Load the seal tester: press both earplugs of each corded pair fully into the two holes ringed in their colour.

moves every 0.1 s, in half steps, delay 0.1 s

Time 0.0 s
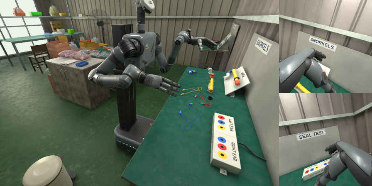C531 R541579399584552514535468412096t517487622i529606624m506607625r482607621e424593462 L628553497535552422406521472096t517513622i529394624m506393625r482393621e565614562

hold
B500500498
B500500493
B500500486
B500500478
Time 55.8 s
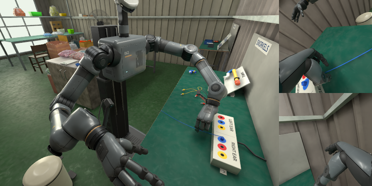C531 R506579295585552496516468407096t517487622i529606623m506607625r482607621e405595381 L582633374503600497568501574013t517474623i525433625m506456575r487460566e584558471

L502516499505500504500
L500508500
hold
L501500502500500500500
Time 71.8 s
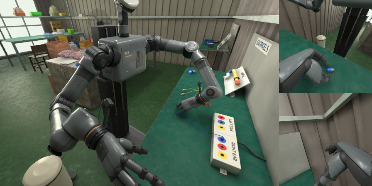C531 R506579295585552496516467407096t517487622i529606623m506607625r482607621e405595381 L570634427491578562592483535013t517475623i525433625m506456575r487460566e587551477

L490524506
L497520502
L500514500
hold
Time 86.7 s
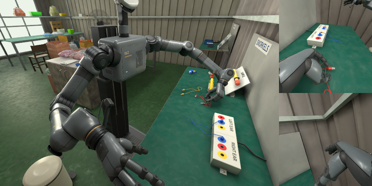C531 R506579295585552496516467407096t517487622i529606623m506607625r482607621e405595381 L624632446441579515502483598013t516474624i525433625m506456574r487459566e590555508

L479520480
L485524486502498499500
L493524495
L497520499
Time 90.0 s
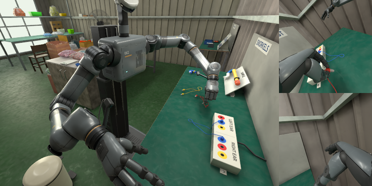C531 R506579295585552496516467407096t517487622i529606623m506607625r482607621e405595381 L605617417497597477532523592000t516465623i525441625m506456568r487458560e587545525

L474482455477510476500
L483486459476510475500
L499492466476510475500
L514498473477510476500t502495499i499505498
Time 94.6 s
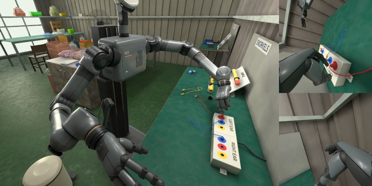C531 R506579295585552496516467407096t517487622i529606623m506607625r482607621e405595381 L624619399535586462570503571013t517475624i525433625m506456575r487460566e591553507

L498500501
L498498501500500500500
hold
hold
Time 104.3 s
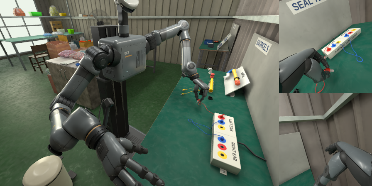C531 R506579295585552496516467407096t517487622i529606623m506607625r482607621e405595380 L599621426501598479430516570000t517466623i525442625m506456567r487458560e585522521

L458488400509508472500t501492498i499507498m500499498r500499498e531530406
L459488401507508473500t502491497i500508497e524534405
L459488401507508473500t502490497i499509496m500500498r500499498
L459488401507506473500t502492498i499508497
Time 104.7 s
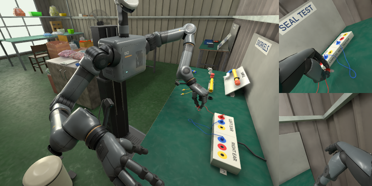C531 R506579295585552496516467407096t517487622i529606623m506607625r482607621e405595380 L590618404521597485439525575000t516465623i524442625m506455565r487458558e590528498

L459486401507506473500t502491497e486502376
L459488401507508473500i499509497r500500499e474500379
L458488400507508473500t503490497m500499499e465506384
L459488401507508473500e455508390
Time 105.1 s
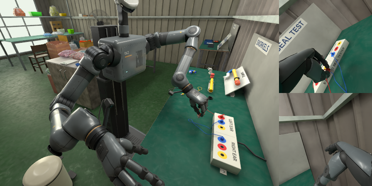C531 R506579295585552496516468407096t517487622i529606623m506607625r482607621e405595381 L582615382540591489449532580000t516464623i524442624m506456564r486457557e584529471

L461488405507508473500e449510400
L471492410509508472500e447516413
L491496420509508472500e449516428
L516502435507508473500e458516448
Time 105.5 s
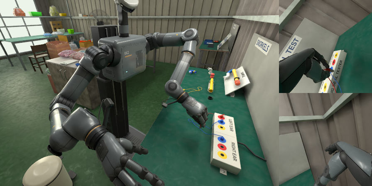C531 R506579295585552496516468407096t517487622i529606623m506607625r482607621e405595381 L575613361558581493461535585000t516465623i524442624m506455563r486457556e572532451

L541504451507508473500e472516468
L556508461507508473500e480520477
L558510469507508475500e487522485
L547510477505508481500
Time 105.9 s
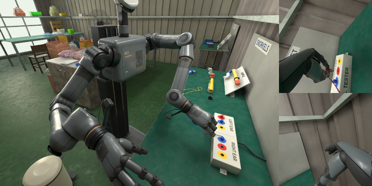C531 R506579295585552496516467407096t517487622i529606623m506607625r482607621e405595381 L584614350573568493474537589000t516465623i524442624m506455563r486457556e567536445

L532506484502506487500
L518502492500502493500t503492498i499508497e504518502
Lt503496499i500504499m500501501e504512502
Li500503499m500501502r500501502
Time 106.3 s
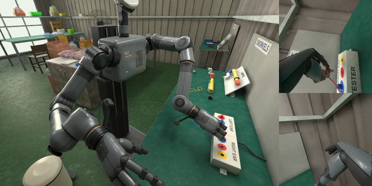C531 R506579295585552496516468407096t517487622i529606623m506607625r482607621e405595381 L590615347578562492479537590000t517465623i524442624m506455563r486457556e567540445

L501500502t502496499m500501503
L501500502500502500500r500501503
Lm500500502
hold
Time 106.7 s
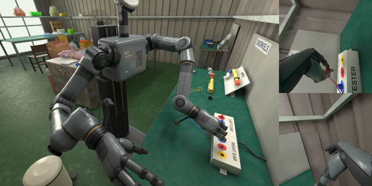C531 R506579295585552496516468407096t517487622i529606623m506607625r482607621e405595381 L590614347578562492480537591000t518465623i525441625m506456566r487458559e567540445

L500502500
L505510497505500501500
L509522495510500501500e501524497
L513528495511500503500e503534501
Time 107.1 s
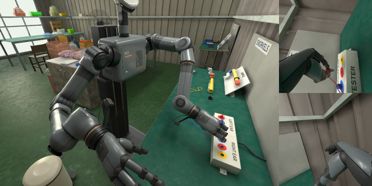C531 R506579295585552496516467407096t517487622i529606623m506607625r482607621e405595381 L591616347578562493480535592000t518465623i525441625m506456567r487458560e567542445

L513528495511500503500e504536507
L508522498508500502500e504532507
L503518501e503524505
L503514501e499518498
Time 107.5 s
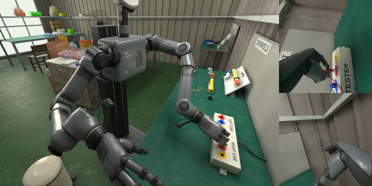C531 R506579295585552496516468407096t517487622i529606623m506607625r482607621e405595381 L593622346577564498479528594000t518465623i525441625m506456567r487458560e567549446

L498514501
hold
L500502500
hold
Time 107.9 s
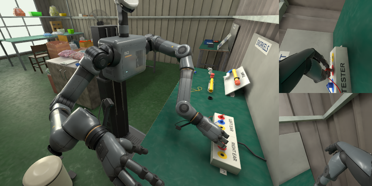C531 R506579295585552496516467407096t517487622i529606623m506607625r482607621e405595381 L593624346577564498479528594000t518465623i525441625m506456567r487458560e567550445

hold
L500506500
L501510502t500496499m500500501
L499512503
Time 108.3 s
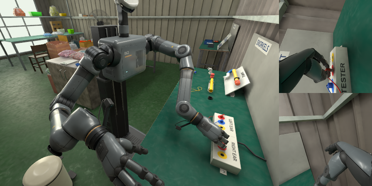C531 R506579295585552496516467407096t517487622i529606623m506607625r482607621e405595381 L593625346577564498479528594000t518465623i525441625m506456567r487458560e567551445

L501510502t500497499i500503499e502516503
L502504499t501499500i500501500m500500499
L502496496501500502500t501501500i500499500m500500499
L502492496505500509500t501502500
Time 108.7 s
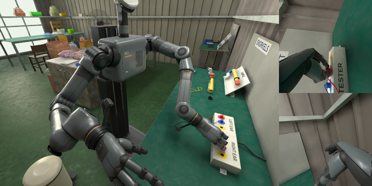C531 R506579295585552496516467407096t517487622i529606623m506607625r482607621e405595380 L593626346577564498479528594001t517465623i525440625m506456567r487458560e567553446

L503488498508500518500t500502500i500498500
L505476504511500524500t500502500i500497500
L504468511511500524500t500506500i501494500m500500501r500500501
L501468522511500524500t500507500m500501504r500501504
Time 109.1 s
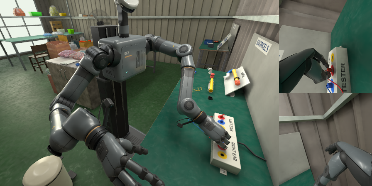C531 R506579295585552496516468407096t517487622i529606623m506607625r482607621e405595380 L594622346568574503476518595004t517468623i525438625m506456567r487458560e571547448

L498474529512500525500m500500506r500501505
L501486518511498524500i500498500m500500506r500501505
Re500498500 L503496505510498522500e500482500
L502500499508498514500m500500502r500500502
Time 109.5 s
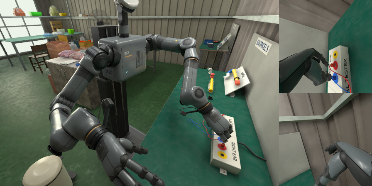C531 R506579296585552496516467407096t517487622i529606623m506607625r482607621e405595380 L593619351553584510473506596013t517474623i525433625m506456573r487460565e574541452

Lm500500501
Lr500500501
hold
hold
